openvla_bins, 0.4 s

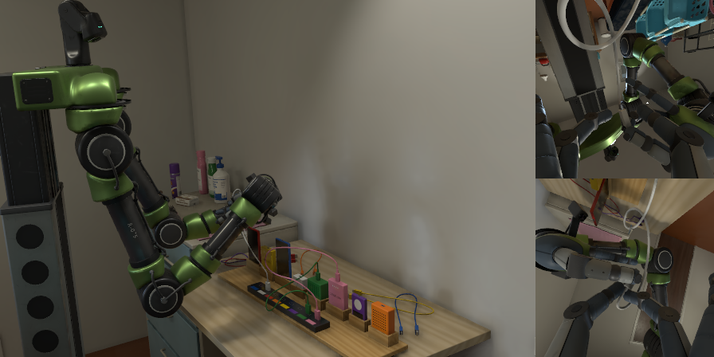R -79 58 1681, -48 25 84, -66 53 -53, 46, tips 0 -9 146, 12 104 128, -12 4 144. L -85 82 1693, -63 19 -75, 74 -13 -65, 72, tips 0 25 145, 12 -104 128, -12 -24 146. Base. Camera 748, -5 -97 -23

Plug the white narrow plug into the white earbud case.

130 116 111 127 101 125 63 128 128 128 128 128 128 128 128 128 130 116 113 105 147 142 146 128 128 128 128 128 128 128 128 128 128 128 128
